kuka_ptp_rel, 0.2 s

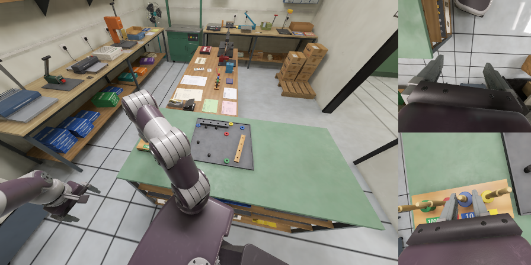R joints 24 31 30 100 -100 27 -33, 415 -462 105, 13 -56 -82, -97 -24 0, 35. L joints -25 36 -8 108 0 44 31, 435 13 212, 0 0 -100, -11 99 0, 94. Torso joints 751. Base. Head -65 50. Camera -24 -72 802, 27 -58 -77, -90 -43 0

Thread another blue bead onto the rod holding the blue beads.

R: PTP_REL {A1 -0.02, A2 1.01, A3 1.42, A4 -1.46, A5 -1.87, A6 0.23, A7 2.12}
R: GRIP(24.7)
